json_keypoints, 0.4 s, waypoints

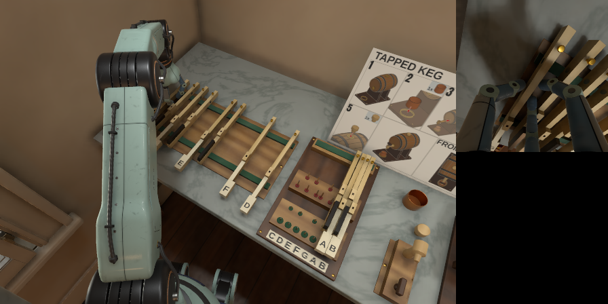R 610 170 21, 0 0 -100, -38 -92 0, 26, tips 0 -21 146, 18 11 146, -18 10 146. Base. Camera -52 -169 743, 54 12 -84, 17 -98 -2
{"arm": {"points": [610.0, 170.3, 141.0, 618.4, 191.5, 21.0, 600.8, 149.1, 21.0], "thumb": [0.0, -21.1, 146.3], "index": [17.9, 10.6, 146.4], "middle": [-18.3, 10.4, 146.3]}, "base": [0.0, 0.0, 0.000]}

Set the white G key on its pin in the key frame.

{"arm": {"points": [610.1, 170.3, 141.2, 616.2, 185.7, 21.2, 603.4, 155.1, 21.2], "thumb": [0.0, -18.9, 146.4], "index": [10.8, 6.1, 146.5], "middle": [-11.2, 7.0, 146.4]}, "base": [-0.2, 0.0, 0.000]}
